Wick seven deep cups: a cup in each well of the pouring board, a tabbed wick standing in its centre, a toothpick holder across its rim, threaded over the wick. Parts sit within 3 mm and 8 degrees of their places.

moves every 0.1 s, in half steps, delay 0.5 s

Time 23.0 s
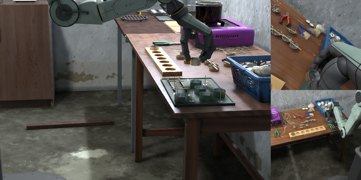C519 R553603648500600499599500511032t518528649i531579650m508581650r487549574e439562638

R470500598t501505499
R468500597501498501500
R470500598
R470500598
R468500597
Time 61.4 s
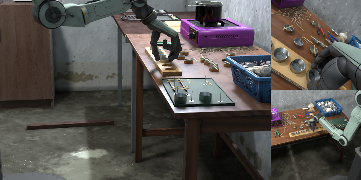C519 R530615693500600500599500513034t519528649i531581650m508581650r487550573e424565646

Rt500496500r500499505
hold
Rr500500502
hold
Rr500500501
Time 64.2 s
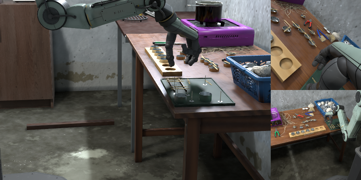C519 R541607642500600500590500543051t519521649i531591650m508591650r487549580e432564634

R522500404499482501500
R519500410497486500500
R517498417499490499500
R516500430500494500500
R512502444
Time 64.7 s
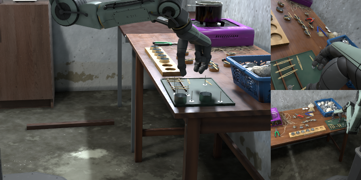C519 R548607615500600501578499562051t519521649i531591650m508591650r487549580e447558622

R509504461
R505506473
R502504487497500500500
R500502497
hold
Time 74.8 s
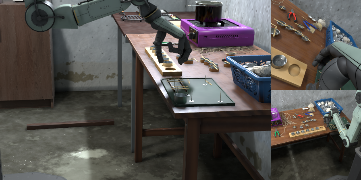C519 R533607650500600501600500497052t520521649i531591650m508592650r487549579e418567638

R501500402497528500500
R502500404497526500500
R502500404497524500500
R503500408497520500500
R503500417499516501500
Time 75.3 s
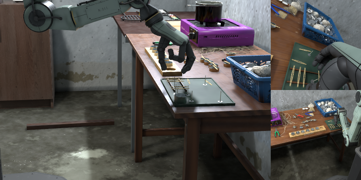C519 R533607622500600501595501469052t520521649i531591650m508592650r487549579e420566636

R501500429
R501502443499502499500
R501506458499502499500
R501506475
R500504489
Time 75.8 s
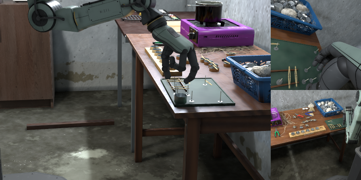C519 R534607596500600501585500447052t520521649i531591650m508592650r487549579e425565632

hold
R500500500
hold
R500502500
R500514500
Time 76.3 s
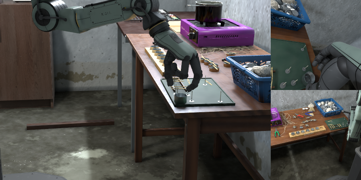C519 R535608581500600501583501444052t520521649i531591650m508592650r487549579e429564628

R501526501
R500528503
R499524501
R500518500
R500512500
R500506500
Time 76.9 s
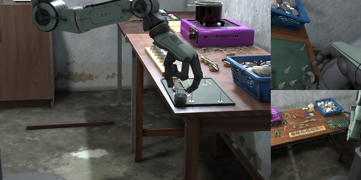C519 R535610581500600500583500444052t520521649i531591650m508592650r487549579e429564628

hold
hold
Rt500502500i500499500m500498500
Rt500505500i500496500m500495500
Rm500495500
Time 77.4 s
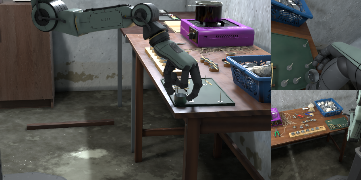C519 R535616581500600500583500444052t520521649i531591650m508592650r487549579e429564628

Rt500505500i500496500m500495500
Rt500504500i500496500m500495500
Rt500504500i500496500m500495500
Rt500504500i500496500m500495500
Rt500504500i500496500m500495500
Rt499500500i500496501m500499500
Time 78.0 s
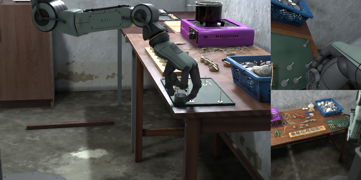C519 R535616581500600500583500444043t520525649i531588650m508587650r487549579e428565628

Ri500499500
Rt500505499m500497499r500500499
Rt501506499r500500497
Rt501506499r500500496
Ri500498500
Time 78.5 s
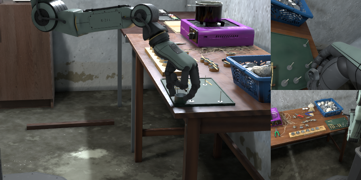C519 R535616581500600500583500444033t520529649i531582650m508581650r487549579e428565628

Rr500501497
hold
hold
R500496500
R500490500
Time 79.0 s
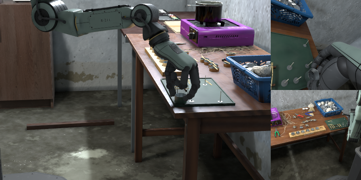C519 R535616581500600500583500444032t520530649i531582650m508581650r487549576e428565628

R500482500
R501474501
R501460507
R498450518500498500500
R499458548500492500500
R501472579500486500500
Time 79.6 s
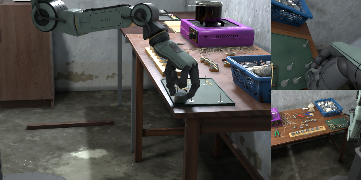C519 R535615581500600500583500444032t520530649i531582650m508581650r487550574e428565628

R501486596501480501500
R501496602501476501500
R499502603500472500500
R499500603500468500500
R498500602501466501500
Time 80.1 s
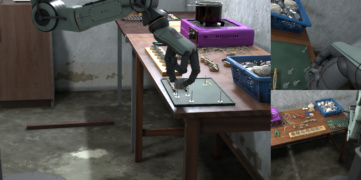C519 R535605586501600500584500446032t520530649i531582650m508581650r487550574e428565629

R499502600503466500500
R501500602503466500500
R501500605503468500500
R501502602503470500500
R501502602501472501500
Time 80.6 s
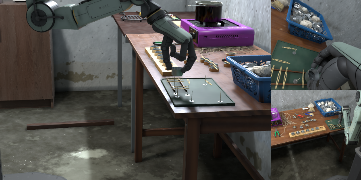C519 R534603614500600499595500468032t520530649i531582650m508581650r487550574e422566635

R501502599500476500500
R500508589501480499500
R500522566503488500500
R501534544503494500500
R501536524
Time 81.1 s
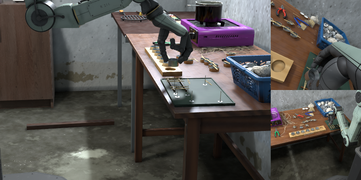C519 R534603643500600500600500498032t520530649i531582650m508581650r487550574e420566637

R500530508
R500516503
R500504500
hold
hold
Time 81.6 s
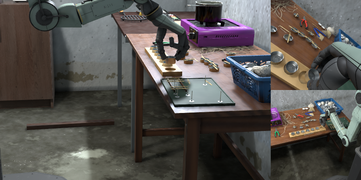C519 R533607664500600499599500514032t520530649i531582650m508581650r487550574e421566640

R500504500
R501510499
R501512499
R500512500
R500512500
R500510500
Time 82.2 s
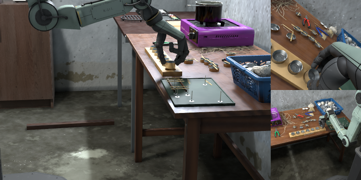C519 R533611665500600500599500514032t520530649i531582650m508581650r487550574e421566640

R500506500
R500504500t500503499m500498499
Rt500501500i500499500m500499500
Rt500499500i500501500m500501500
hold
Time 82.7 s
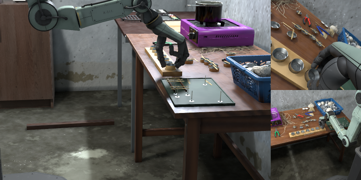C519 R534615665500600500599500514032t520530649i531582650m508581650r487550574e420566640

Rt500499500i500502500m500501500
Rt500499500m500501500
Rt500497500i500503500m500503500
Rt500494500i500506500m500508500r500499502
Rt500493500i500508500m500509500r500499504
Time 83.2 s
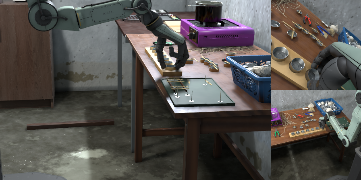C519 R534615665500600500599500514034t520529649i531582650m508581650r487550574e420566640

Rr500499504
Ri500502500r500500503
Rr500500502
hold
Rr500500501
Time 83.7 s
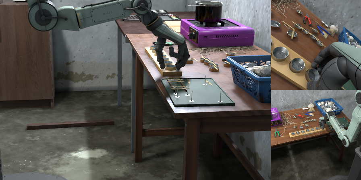C519 R534616665500600500599500514041t520525649i531586650m508585650r487549574e420566640

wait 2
R500494500
R500488500
R500480500
R500474500
R500468500
R500466500
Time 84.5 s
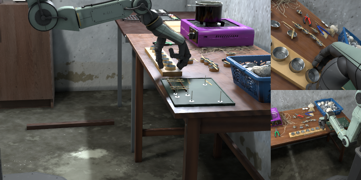C519 R534616665500600500599500514052t520520649i531591650m508592650r487549579e420566640

R500472500
R500484500
hold
R500498500
hold
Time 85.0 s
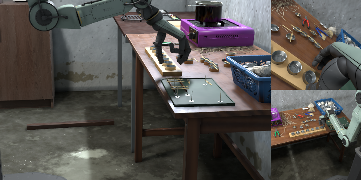C519 R534610665500600500599500514052t520520649i531591650m508592650r487549579e421566640

hold
Rm500500499
Rt500497501i499505501m500495497
Rt499487502i495516502m499479485
Rt499475500i494526500m499464463
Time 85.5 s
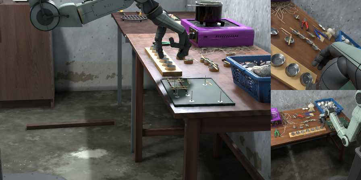C519 R534605665500600500599500514052t520520649i531591650m508592650r487549579e422566640

Rt500472498i493523498m500470452
Rt501480497i493517496m501484462
Rm501498480
Rt500497499m501499490
hold
Rm500499497
R501500499t500507501i500491501
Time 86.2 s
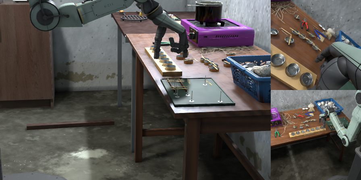C519 R534605665500600500599500514071t519497650i525617651m507556613r487549579e422566640

R506500492t500511501i499488501
R510500485t500513501i500487501
R515500480t500511500i500490500
R517500475t500510500i500490500
R520500469t500510500i500489500
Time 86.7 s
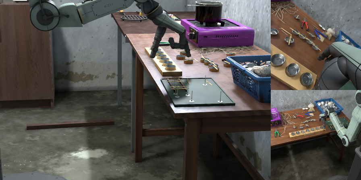C519 R534605665500600500599500514083t520487647i520625648m508552590r487549579e422566640

R522500465500502497500t500511500i500489500
R526500461t500512500i500489500
R528500457500502497500t500510500i500489500
R529500458500502497500t500510500i500489500
R529500458499502496500t500509500i501489500
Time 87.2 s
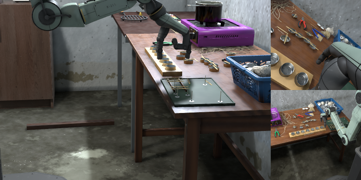C519 R537605660500600500599500514056t520504649i520606650m508552590r487549579e424566639

R528498457500502494500t500510500i501489500
R529500455t500510500i501489500
R529500455500500497500t500510500i500496500
R528500460499502496500t500509500i500496500
R525500462499502496500t500501500
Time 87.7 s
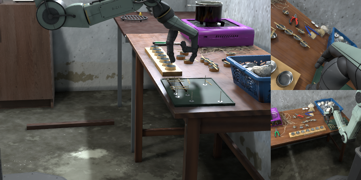C519 R544606650502600501599498512031t520520649i520589650m508552589r487549579e429565638

R522498465t500501499i500495499m500500497r500500497
R522500468500500497500t500502500i500499500m500500501r500500501
R520500472t500503500i500499500m500500501r500500501
R517500475500502497500t500503500i500499500m500500498r500500499
R513502479t500501500i500500501m500501500r500500501
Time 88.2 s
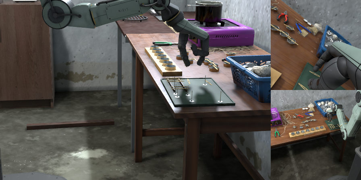C519 R553606638505600501599495511010t520535649i521577650m508552589r487549579e435563635

R510502482t500502500i500499500r500499500
R509504486t499500500i500501500m500500502r500500501
R507506490
R506504494t500499500
hold
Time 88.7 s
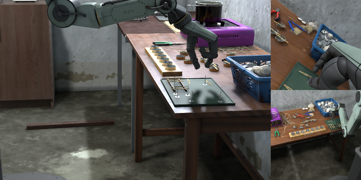C519 R559606629508600501599492510005t520538649i521573650m508552589r487549579e440562632

hold
R499512499
R499524499
R500526500
R499522501
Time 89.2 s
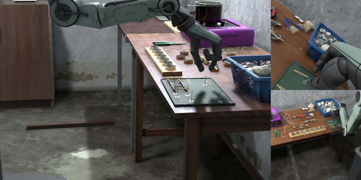C519 R561607626508600501599492510005t519539649i521573650m508553590r487548579e443561631

R499514501
R500508500
R500504500
hold
Rt500502500i500499500
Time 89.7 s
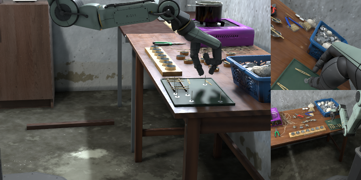C519 R561611626508600501599492510006t520538649i521574650m508553590r487549579e442561631

Rt500505500i500496500
hold
Rt500504500i501496500
Rt500504500i501496500
Rt500504500i501496500
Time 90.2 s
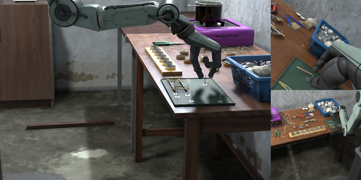C519 R561613626508600501599492510006t520538649i521574650m508553590r487549579e442561631

Rt500504500i500496500
Rt500504500i500496500
Rt500501500
Ri500500499m500500499r500500499
Rm500500498
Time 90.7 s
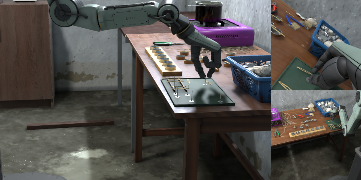C519 R561613626508600501599492510000t520545649i522568650m508553590r487549579e442561631

hold
Ri500499500r500500499
hold
R500496500
R500492500
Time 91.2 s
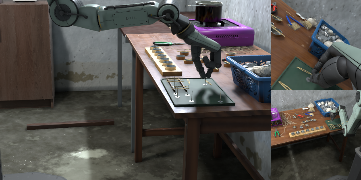C519 R561613626508600501599492510000t520547649i522565650m508553589r487549579e442561631

R500486500t500501499
R499478501
R497462508
R494450520t500501500
R485458551
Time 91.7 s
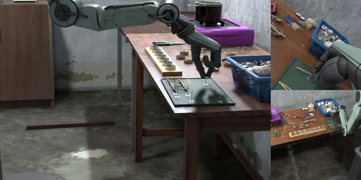C519 R561612626508600501599492510000t520547649i522566650m508553588r487549578e442561631

R474476583
R470490598
R470496604501498501500
R470500604
R468500603
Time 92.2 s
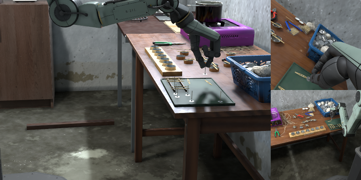C519 R560603629509600501599491510000t520547648i522566650m508553588r487549578e442561632

R468500603
R468500603500498500500
R468502603
R470500601501498501500
R470500601
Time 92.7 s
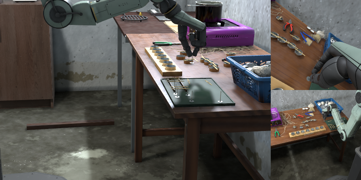C519 R551601657508600501599492511000t520547649i522566650m508553588r487549578e434564639

R470500601501498501500
R468500603
R468500603
R468500603500498500500
R468498603
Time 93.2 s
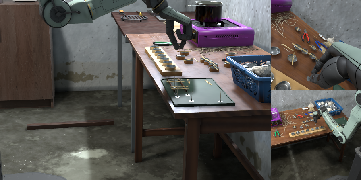C519 R542601685508600501599492512000t520547649i522566650m508553588r487549578e430564645

R468500600501498501500
R468500600
R470500598
R473500593
R476504579
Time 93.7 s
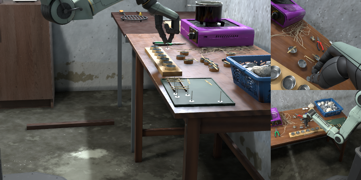C519 R533601713508600500599492513000t520547649i522566650m508553588r487549578e431563654

R479508562
R486516541
R495518521
R498514507
hold
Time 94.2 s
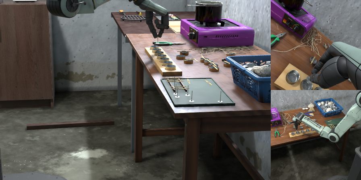C519 R524601740507600501599493513000t520547649i522566650m508553588r487549578e434559666

hold
hold
R500510500
R501520501
R503524500
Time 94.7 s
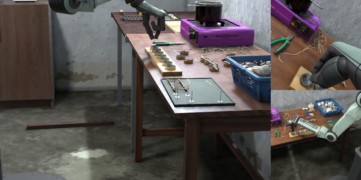C519 R521605748507600501599493513000t520547649i522566650m508553588r487549578e435557672

R503522500
R500518500
R500514500
R500508500
R500506500
Ri500499500
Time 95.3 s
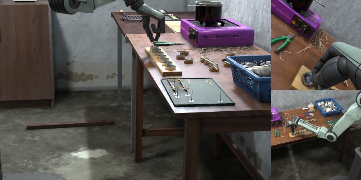C519 R522608748507600501599493513000t520547649i522566650m508553588r487549578e435557672

Rt500499500i500501500
hold
Rt500498500i500501500
Ri500502500
Rt500497500i499503500m500500501r500500501
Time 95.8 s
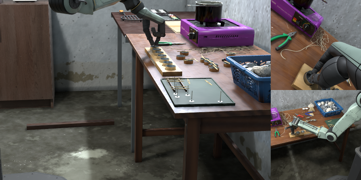C519 R522612748507600501599493513000t520547649i522566650m508553588r487549578e435557672

Rt500497500
Rm500500501
Ri500501500m500500501r500500501
hold
hold
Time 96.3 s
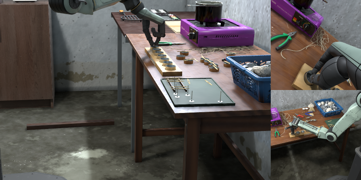C519 R522612748507600501599493513000t519545649i522567650m508553588r487549578e435557672

R500496500
R500490500
R499484499
R500480494t500498500i499502500
R502476479t500496500i499504500
R504476455
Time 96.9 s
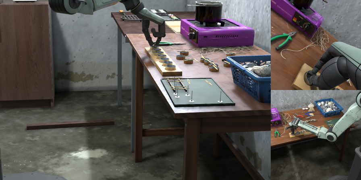C519 R522612748507600501599493513000t519543649i522570650m508553589r487549579e435557672

R506486428
R508494407i500501500
R508500398
R508500395
R508500395
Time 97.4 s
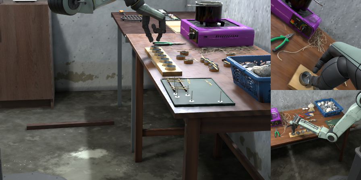C519 R522607745507600501599493513003t519540649i521572650m508553589r487549579e435558670

R509502397
R509502397499502499500
R508500395
R508500395
R509500397
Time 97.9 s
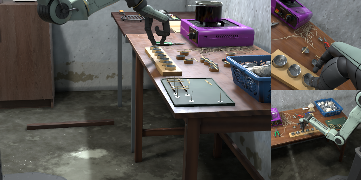C519 R524605719507600502599493513005t519539649i521573650m508553589r487549579e428563655

R509500397500502500500
R509500397
R506502397497502500500
R508500398
R509500397499502499500
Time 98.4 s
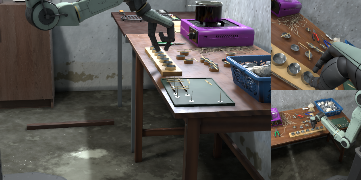C519 R527605690507600502599492513005t519539649i521573650m508553589r487549579e419566643

R508500395
R508500395
R509500397499502501500
R509500400
R509500408
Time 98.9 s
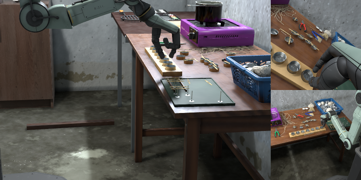C519 R530605661508600501599492512005t519539649i521573650m508553589r487549579e413567638

R506502422
R504502435
R502506453
R502506470
R503504486
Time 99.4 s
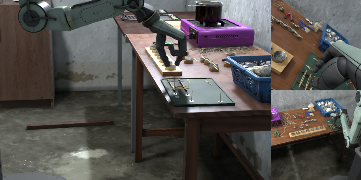C519 R533605632507600502599492511005t519539649i521573650m508553589r487549579e415567636

hold
R500500500
hold
R499502501
R500514500
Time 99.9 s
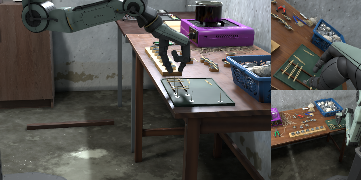C519 R534607618507600501599493511005t519539649i521573650m508553589r487549579e419566634

R500524500
R500524500
R500520500
R500514500
R500510500
hold
